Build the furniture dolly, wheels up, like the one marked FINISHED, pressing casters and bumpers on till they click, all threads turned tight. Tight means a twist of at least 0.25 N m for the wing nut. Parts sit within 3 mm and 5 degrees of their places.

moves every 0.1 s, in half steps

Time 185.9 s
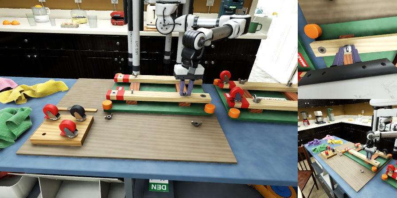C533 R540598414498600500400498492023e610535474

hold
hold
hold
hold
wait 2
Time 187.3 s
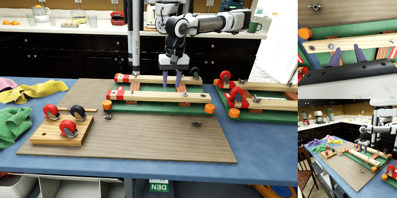C533 R521587413499600500400499492041e602529461

R392502492
R391502494
R392500492
R394500493500500500500
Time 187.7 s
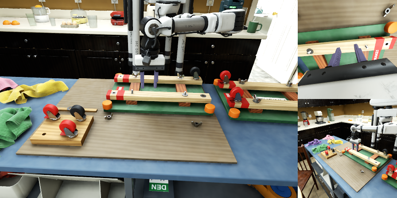C533 R498587411499600501400499492041e586527444

R394500493
R394500491
R394502491
R394502493
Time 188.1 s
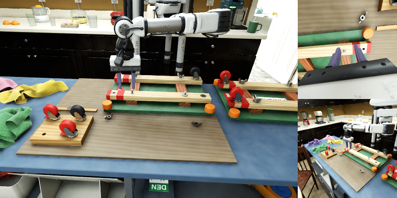C533 R478587410499600501400499492041e567526431

R394502493e403506460
R394500493e398510465
R394500491
R394500491
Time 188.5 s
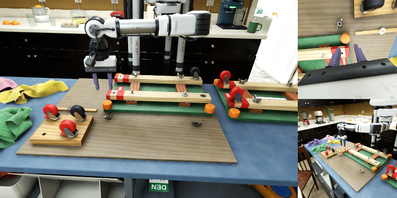C533 R453587408499600501400499492041e546527423

R394500493
R394500493
R394500491
R396504491
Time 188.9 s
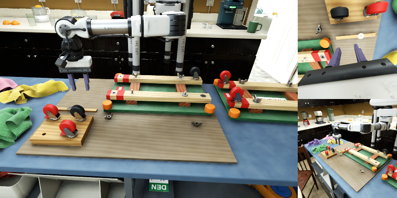C533 R430587406499600501400500492041e523528421

R410522493498500500500
R432542495
R460564495500500500500
R482576497
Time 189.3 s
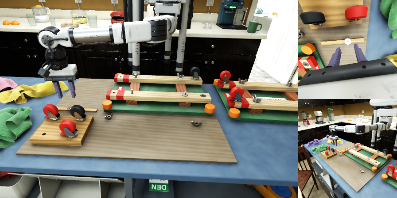C533 R418598405500600501400500492041e507533423

R494564499
R500538500
R502516500
hold
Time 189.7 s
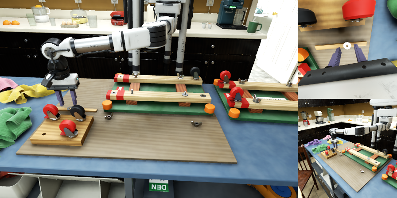C533 R417605405500600501400500492041e506538423

R500500498
hold
hold
hold
R500512500
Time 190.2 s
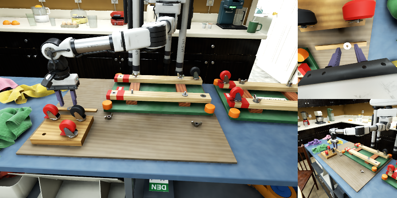C533 R417605405500600501400500492041e506538423

R500522500
R500528500500500502500
R500524500
R500514500
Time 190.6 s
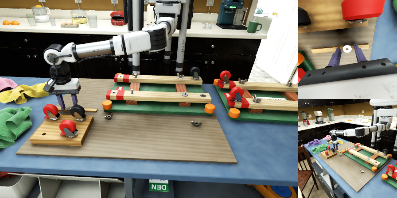C533 R417610405499600501400499492041e506540423

hold
hold
R500504500500500500460
hold
hold
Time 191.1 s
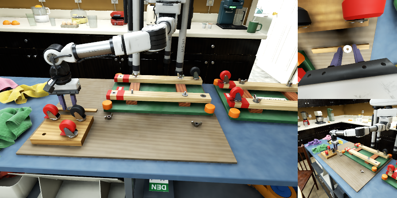C533 R418610405500600501400500492026e506540423

hold
hold
hold
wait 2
R498490500
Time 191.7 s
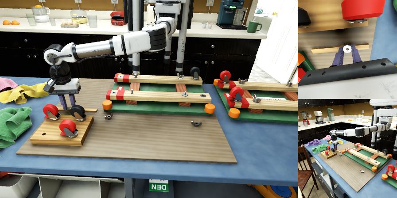C533 R417610405499600501400499492025e506540423

R500474500
R512448502
R529432507
R553438511
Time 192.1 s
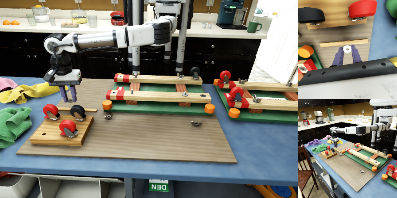C533 R421599406499600500400499492025e510535422

R577456515
R592470517
R600478521e600486498
R602482519e605494503
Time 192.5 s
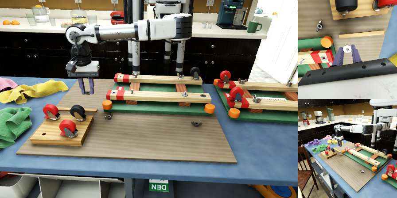C533 R441593410499600500400499492025e529530421

R604484519e602488511
R604484519e603488517
R606484522
R604480519
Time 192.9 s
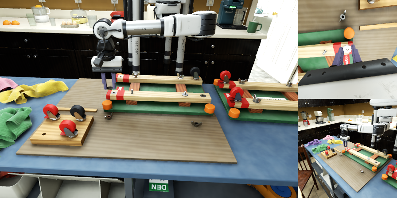C533 R463589414499600500400499492025e551528425

R602486519
R590500517
R575516514
R549524510
